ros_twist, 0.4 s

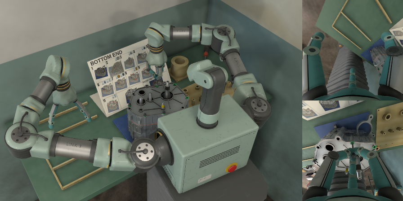R 545 -79 240, -4 -3 -100, -57 -82 4, 0, tips 0 -5 146, 6 3 145, -6 4 146. L 409 369 312, 0 0 -100, 98 -19 0, 142, tips 0 82 146, 71 -41 147, -71 -41 147. Base. Camera -555 472 1295, 64 -30 -70, -42 -91 0

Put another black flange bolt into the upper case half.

right_twist: {linear: {x: 0.001, y: 0.001, z: -0.013}, angular: {x: 0.00, y: 0.00, z: 0.00}}
right_gripper: {position: 0.000}
right_thumb: {thumb_x: 0.000, thumb_y: 0.000, thumb_z: 0.000}
right_index: {index_x: 0.000, index_y: 0.000, index_z: 0.000}
right_middle: {middle_x: 0.000, middle_y: 0.000, middle_z: 0.000}
left_twist: {linear: {x: 0.000, y: 0.000, z: 0.000}, angular: {x: 0.00, y: 0.00, z: 0.00}}
left_gripper: {position: 0.142}
left_thumb: {thumb_x: 0.000, thumb_y: 0.000, thumb_z: 0.000}
left_index: {index_x: 0.000, index_y: 0.000, index_z: 0.000}
left_middle: {middle_x: 0.000, middle_y: 0.000, middle_z: 0.000}
cmd_vel: {linear: {x: 0.000, y: 0.000}, angular: {z: 0.000}}
